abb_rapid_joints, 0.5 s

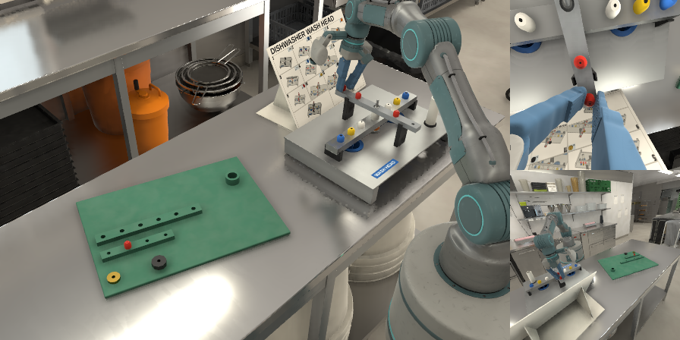R joints 11 56 52 8 73 -5, 753 -101 172, 2 13 -99, 13 98 13, 16. Torso joints 278. Base. Camera -448 763 1041, 69 -32 -64, -42 -91 1
MoveAbsJ [10.6,56.1,51.7,8.0,72.6,-5.4], vmax, fine, tool0;
g_MoveTo 15.8;
Set_torso [277.7];
Set_base [0.0,0.0,0.0];

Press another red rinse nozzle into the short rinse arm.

MoveAbsJ [10.4,58.8,47.5,7.0,77.1,-27.1], vmax, fine, tool0;
g_MoveTo 0.0;
Set_base [0.0,-0.1,0.0];
